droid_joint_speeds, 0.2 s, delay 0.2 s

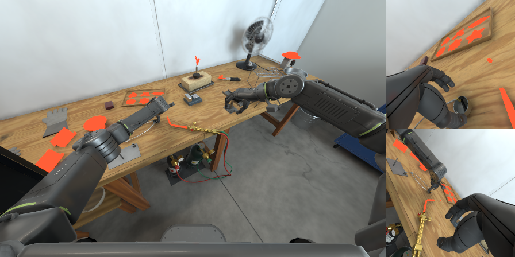R joints 78 60 -73 105 101 -48 -20, 542 -162 1013, 14 22 -97, 51 82 26, 34, tips 12 16 105, 20 62 105, 6 63 106, -8 34 55, -18 33 50. L joints 64 19 -70 55 20 -79 87, 688 230 818, 7 8 -99, -66 -74 -11, 50, tips 13 -7 104, 20 -70 106, 5 -70 106, -9 -33 55, -18 -33 50. Torso joints 691. Base. Head 0 49. Camera 133 -1 1359, 66 0 -75, 0 -100 0

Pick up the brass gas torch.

[0.00, 0.00, 0.00, 0.00, 0.00, 0.00, 0.00, 0.56, 0.000, 0.000, 0.000, 0.001, 0.007, 0.005, 0.000, 0.000, 0.000, 0.000, 0.000, 0.000, 0.000, 0.000, 0.000, 0.01, -0.01, 0.00, -0.01, 0.00, 0.00, -0.01, 0.37, 0.000, 0.000, 0.000, 0.000, 0.000, 0.000, 0.000, 0.000, 0.000, 0.000, 0.000, 0.000, 0.000, 0.000, 0.000, 0.000, 0.000, 0.000, 0.00, 0.00, 0.00]
